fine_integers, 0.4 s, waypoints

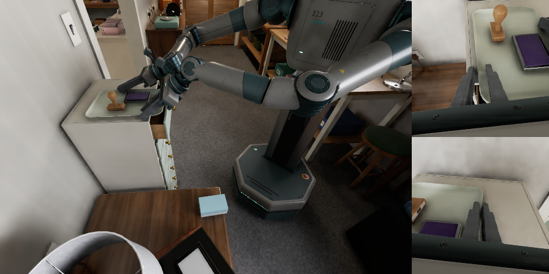R 641 -630 420, 68 -62 -40, -70 -71 -8, 6. L 684 -402 420, 47 -57 -67, -70 -70 10, 24. Camera 969 132 833, -56 -46 -69, -65 76 2
64094,-62996,41962,21666,-9587,14700,628,68446,-40176,41958,23795,-9237,9967,2408

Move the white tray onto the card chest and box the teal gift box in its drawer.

64023,-63095,41906,21727,-9515,14496,0,68318,-39584,43579,23804,-9209,9940,2408
